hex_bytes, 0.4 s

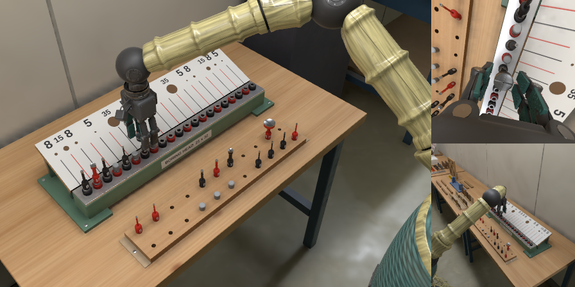R -196 887 928, -2 100 0, -70 -1 72, 50. Base. Camera 1043, 0 70 71, 100 0 0

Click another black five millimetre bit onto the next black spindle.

7FA8046D780C7EC8008E5800800800
